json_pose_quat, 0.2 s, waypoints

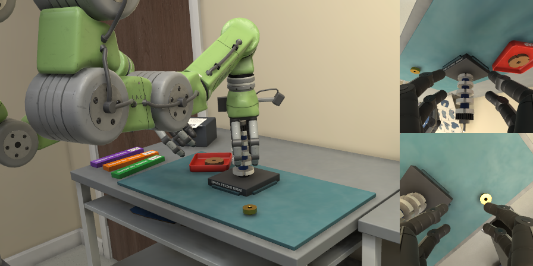R 494 -89 1009, 1 0 -100, -70 -71 -1, 53, tips 19 -35 146, 18 35 147, -18 34 146, -18 -35 147. L 488 101 1009, 44 -43 -79, 69 72 0, 65, tips 18 40 146, 18 -40 147, -18 -40 147, -18 40 147. Base. Camera -279 -789 1353, 65 71 -27, 72 -69 -7
{"right": {"position": [0.494, -0.089, 1.009], "rotation": [0.003, -0.925, 0.380, -0.002], "gripper": 0.053, "thumb": [0.019, -0.035, 0.146], "index": [0.018, 0.035, 0.147], "middle": [-0.018, 0.034, 0.146], "ring": [-0.018, -0.035, 0.147]}, "left": {"position": [0.488, 0.101, 1.009], "rotation": [0.302, 0.353, 0.877, -0.123], "gripper": 0.065, "thumb": [0.018, 0.040, 0.146], "index": [0.018, -0.040, 0.147], "middle": [-0.018, -0.040, 0.147], "ring": [-0.018, 0.040, 0.147]}, "base": [0.000, 0.000, 0.000]}

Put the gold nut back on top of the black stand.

{"right": {"position": [0.470, -0.113, 0.965], "rotation": [-0.004, -0.925, 0.381, -0.002], "gripper": 0.054, "index": [0.018, 0.036, 0.147], "middle": [-0.018, 0.035, 0.146], "ring": [-0.018, -0.036, 0.147]}, "left": {"rotation": [0.302, 0.354, 0.877, -0.121], "thumb": [0.018, 0.041, 0.146], "middle": [-0.018, -0.039, 0.147]}}
